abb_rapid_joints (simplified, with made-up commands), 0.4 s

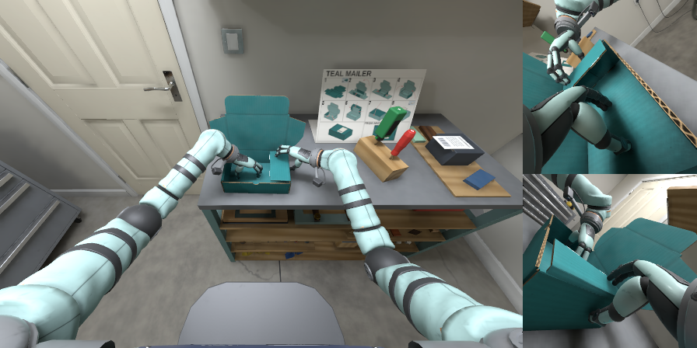R joints 30 15 -5 88 82 -67 -28, 563 -87 66, 32 43 -84, 49 69 54, 61, tips 13 3 105, 18 76 105, 3 77 105. L joints 49 19 -27 71 91 -91 -23, 535 51 14, 2 -1 -100, -15 99 -1, 65, tips 12 0 104, 17 -77 105, 3 -78 105. Torso joints 282. Base. Head 0 46. Camera 112 0 545, 63 0 -78, 0 -100 0
T_ROB_R: MoveAbsJ [30.2,14.5,-5.3,88.4,82.1,-66.9,-27.7], v10, fine, tool0;
T_ROB_R: g_MoveTo 60.9;
T_ROB_R: Set_thumb [12.6,2.8,104.6];
T_ROB_R: Set_index [18.4,76.2,105.3];
T_ROB_R: Set_middle [3.2,76.6,105.2];
T_ROB_L: MoveAbsJ [49.2,18.8,-26.7,70.9,91.3,-91.2,-23.0], v10, fine, tool0;
T_ROB_L: g_MoveTo 64.9;
T_ROB_L: Set_thumb [12.3,0.1,103.9];
T_ROB_L: Set_index [17.3,-77.1,105.2];
T_ROB_L: Set_middle [3.4,-77.7,104.7];
Set_torso [281.6];
Set_base [0.0,0.0,0.0];
Set_head [0.1,46.0];

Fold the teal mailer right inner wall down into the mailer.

T_ROB_R: MoveAbsJ [34.6,17.5,-7.3,83.0,90.5,-73.6,-30.6], v60, fine, tool0;
T_ROB_R: g_MoveTo 45.5;
T_ROB_R: Set_thumb [12.6,15.1,104.5];
T_ROB_R: Set_index [18.2,68.1,105.3];
T_ROB_R: Set_middle [3.2,75.8,105.4];
T_ROB_L: MoveAbsJ [48.9,18.3,-27.0,69.1,90.5,-90.5,-24.5], v20, fine, tool0;
T_ROB_L: g_MoveTo 62.8;
T_ROB_L: Set_thumb [12.4,-2.1,104.0];
T_ROB_L: Set_index [17.9,-76.9,105.5];
T_ROB_L: Set_middle [3.6,-77.2,105.9];
Set_head [0.2,46.0];
